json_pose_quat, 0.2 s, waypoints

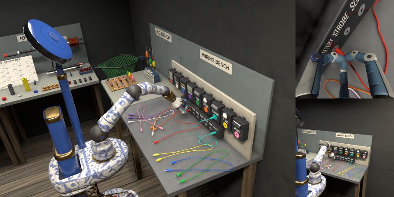R 744 137 864, 59 -13 -80, -81 -10 -58, 0, tips 0 -8 130, 8 2 134, -8 2 134. Base. Camera -45 -1334 1930, 28 83 -49, 92 -37 -10
{"arm": {"position": [0.744, 0.137, 0.864], "rotation": [0.162, -0.689, 0.652, -0.272], "gripper": 0.000, "thumb": [0.000, -0.008, 0.130], "index": [0.008, 0.002, 0.134], "middle": [-0.008, 0.002, 0.134]}, "base": [0.000, 0.000, 0.000]}

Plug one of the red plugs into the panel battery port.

{"arm": {"position": [0.752, 0.137, 0.864], "rotation": [0.164, -0.688, 0.651, -0.275], "gripper": 0.004, "thumb": [0.000, 0.001, 0.124], "index": [-0.012, -0.007, 0.116], "middle": [0.013, -0.007, 0.115]}}
